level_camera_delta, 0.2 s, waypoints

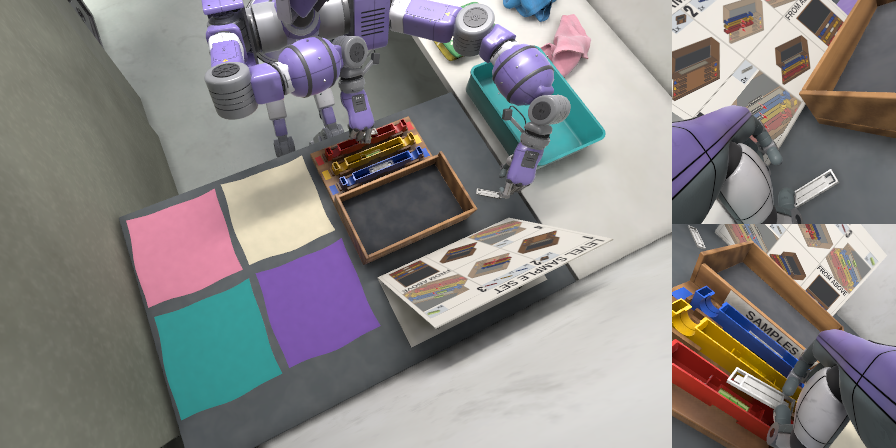R 90 850 545, -10 99 -7, 40 -2 -92, 6, tips 18 32 107, 18 60 109, 6 45 64, -10 42 58. L 489 873 413, -1 100 -1, 19 1 98, 17, tips 17 -25 106, 17 -69 108, 6 -44 74, -10 -40 66. Base. Camera 933, 4 95 32, 100 -4 0

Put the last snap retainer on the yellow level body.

R508512506500500500494t500504498i501495497m500500500r500499501 L512528492500500499501t500500500i500500500m500500499r500500500 B500500500
